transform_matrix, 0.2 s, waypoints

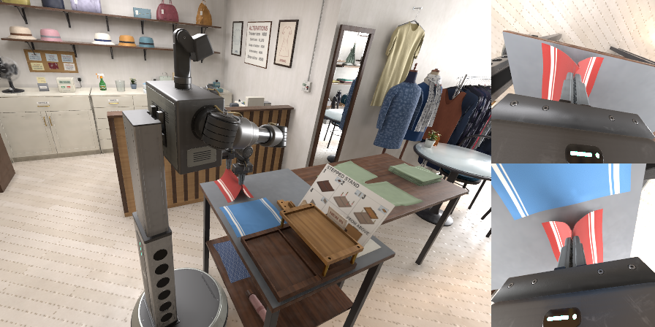R 411 67 109, 0 1 -100, -99 15 0, 3. L 444 263 109, 1 0 -100, 99 -16 1, 2. Base. Camera -314 -921 854, 54 71 -45, 82 -57 8
right matrix: -0.153 -0.988 -0.002 0.411 -0.988 0.153 0.012 0.067 -0.012 0.004 -1.000 0.109; gripper: 0.003
left matrix: 0.158 0.987 0.005 0.444 0.988 -0.158 -0.003 0.263 -0.002 0.006 -1.000 0.109; gripper: 0.002
base: 0.000 0.000 0.000

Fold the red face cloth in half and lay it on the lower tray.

right matrix: -0.153 -0.988 -0.006 0.412 -0.988 0.153 0.009 0.067 -0.008 0.007 -1.000 0.155; gripper: 0.005
left matrix: 0.157 0.988 0.001 0.445 0.988 -0.157 -0.002 0.264 -0.002 0.001 -1.000 0.155; gripper: 0.005
